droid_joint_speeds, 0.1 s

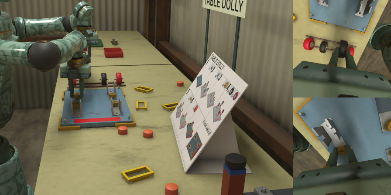R joints 111 46 -94 125 -121 106 -28, 439 -169 44, 0 0 -100, 96 -29 0, 28. L joints 107 17 -74 100 145 -135 -136, 482 37 135, -1 0 -100, -100 0 1, 22. Torso joints 189. Base. Camera 458 -1515 495, 18 93 -33, 98 -19 2

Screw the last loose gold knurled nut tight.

[-0.27, 0.06, 0.31, 0.05, -0.22, 0.20, 2.06, 1.00, 0.00, 0.00, 0.00, 0.00, 0.00, 0.00, 0.00, 1.00, 0.000, 0.000, 0.000, 0.00]
